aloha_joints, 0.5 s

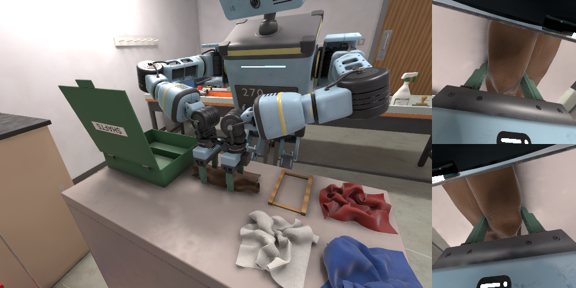R joints 114 25 -111 104 83 -70 -9, 450 -89 15, 0 0 -100, 100 0 0, 70. L joints 110 13 -105 96 83 -74 -6, 448 10 15, 0 0 -100, -100 1 0, 69. Torso joints 418. Base. Camera 946 226 420, -78 -44 -44, -47 88 -5
[1.918, 0.232, -1.836, 1.670, 1.443, -1.294, -0.113, 0.63, 1.995, 0.438, -1.934, 1.824, 1.452, -1.214, -0.159, 0.63, 0.418, 0.000, 0.000, 0.000]

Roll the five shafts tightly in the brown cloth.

[1.918, 0.233, -1.836, 1.673, 1.443, -1.295, -0.111, 0.58, 1.995, 0.438, -1.934, 1.825, 1.450, -1.214, -0.156, 0.57, 0.418, 0.000, 0.000, 0.000]
